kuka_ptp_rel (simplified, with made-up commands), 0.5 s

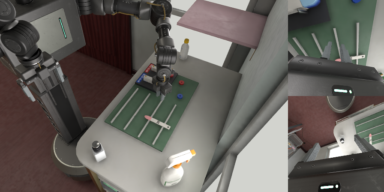R joints 133 28 -94 138 -70 37 -154, 340 -160 405, 0 0 -100, 0 100 0, 110. L joints 86 36 -108 89 -70 -3 37, 542 299 85, 0 0 -100, 96 -27 0, 27. Torso joints 902. Base. Camera 908 -328 952, -39 51 -77, 78 63 2

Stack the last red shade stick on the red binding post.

R: PTP_REL {A1 0.23, A2 -0.23, A3 0.13, A4 -0.23, A5 0.00, A6 0.32, A7 0.07}
L: PTP_REL {A1 1.63, A2 -18.79, A3 -9.89, A4 -19.49, A5 7.30, A6 10.65, A7 -50.68}
SET_torso({t1 -1.6})
